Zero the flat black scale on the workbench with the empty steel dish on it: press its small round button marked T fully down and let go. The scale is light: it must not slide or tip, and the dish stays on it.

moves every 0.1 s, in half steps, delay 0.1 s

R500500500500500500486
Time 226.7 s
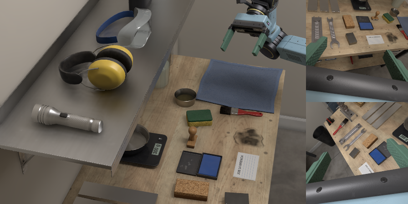C538 R566718595454553429428524565110e614754665 L614746489430549552558496581110e694771428

R495508504501502502500
R485522512499506503476
R473542519500512504500
R461558526500516506486
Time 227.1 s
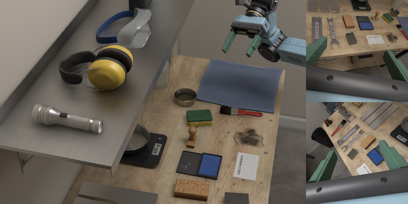C538 R563723597450552431430523568082e615760664 L614746489430549552558496581110e694771428

R451570528500520506500
R444582526502522506486
R440588523503524503500
R439588520504524500486
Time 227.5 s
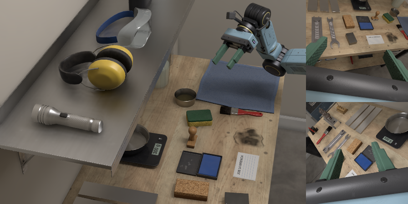C538 R551741603438551441441520578055e622774660 L614746489430549552558496581110e694771428

R439588513507522497500
R439590509509522494486
R437590503510524492500
R437590499510524487485
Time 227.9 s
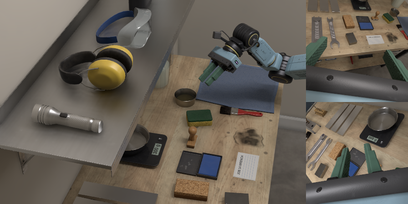C538 R538761605431557455456516588028e625779658 L614746489430549552558496581110e694771428

R440588494512522482500
R441586491515520479486
R444582488515518477500
R450578487515518473500
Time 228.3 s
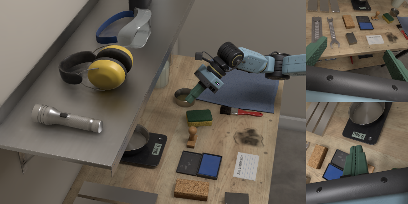C538 R526780603435570472472511595000e617774656 L614746489430549552558496581110e694771428

R457570489516518470500
R462560491516516470500
R469550491514512471500
R476540492511510474500
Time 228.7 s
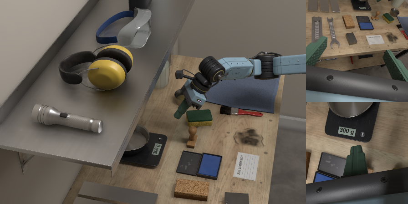C538 R518794601450586488485505599000e604770648 L614746489430549552558496581110e694771428

R483530496509508479500
R489522498509506484500
R493514498506504487500
R495508498503502492500
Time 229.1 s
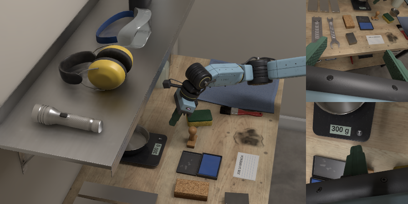C538 R515799601462592496490501599000e597770640 L614746489430549552558496581110e694771428

R497504499
hold
R500500500500502500500
hold
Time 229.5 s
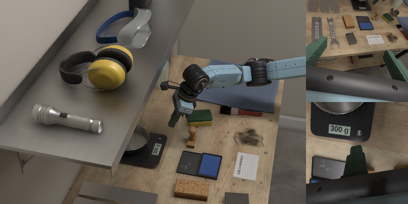C538 R514799601463593497491500600000e596770639 L614746489430549552558496581110e694771428

hold
R490502502
R471508503
R456520502
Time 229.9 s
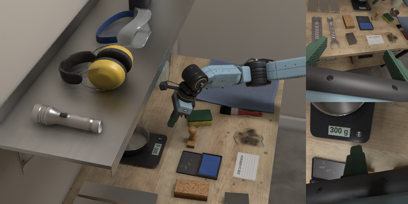C538 R512800601463593497491500600000e595770637 L614746489430549552558496581110e694771428

R449534501
R458542502
R475546501
R489544500
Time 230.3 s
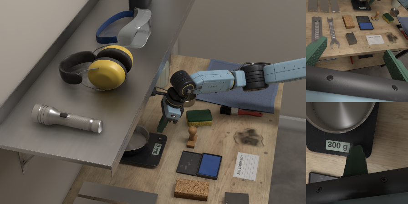C538 R503809601463593497491500600000e592770630 L614746489430549552558496581110e694771428

R497538499
R500528500
R500520500
R500514500
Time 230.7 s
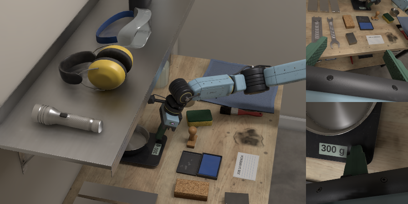C538 R503815602463593497491500600000e593772630 L614746489430549552558496581110e694771428

R500512500
R500512500
Re502508493
hold
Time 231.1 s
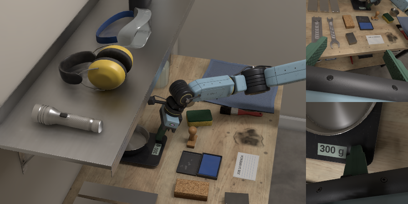C538 R503816601462593497491500600000e593773629 L614746489430549552558496581110e694771428

hold
R500508500
R500494500
R502474499
R504450500
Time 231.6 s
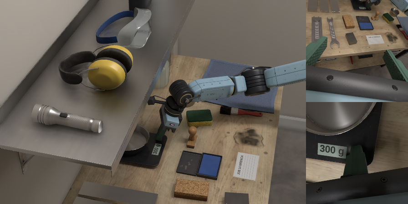C538 R503815601463593497491500600000e593772629 L614746489430549552558496581110e694771428

R512432504499500503540
R527420504498500505540
R545414506500500506540
R559414507500500506540e521488548
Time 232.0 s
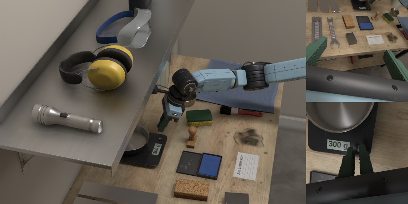C538 R507800602460592496491500600025e594768637 L614746489430549552558496581110e694771428

R566420509500500506540
R565434507500500504540
R556448506499500503540
R543464505499500503535
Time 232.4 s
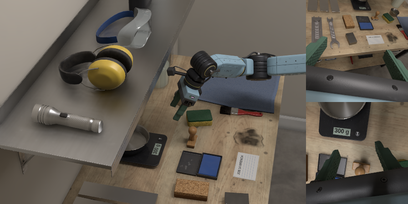C538 R520783603456590496491500600083e599765646 L614746489430549552558496581110e694771428

R529476504
R516488502
hold
R500502500
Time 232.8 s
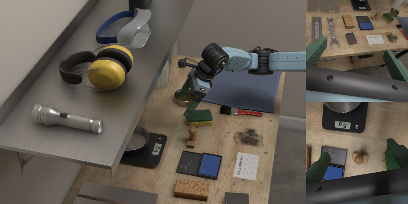C538 R526779604455589496491500600110e601764649 L614746489430549552558496581110e694771428

hold
hold
hold
hold
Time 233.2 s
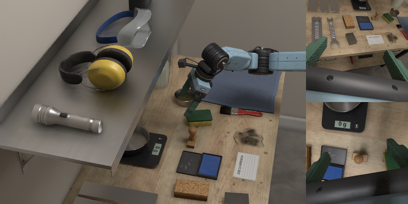C538 R526779604455589496491500600110e601764649 L614746489430549552558496581110e694771428

hold
hold
hold
hold
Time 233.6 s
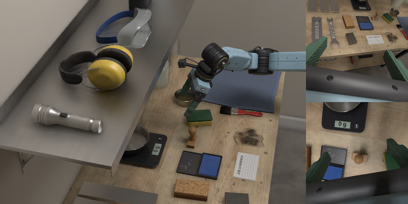C538 R526779604455589496491500600110e601764649 L614746489430549552558496581110e694771428

done
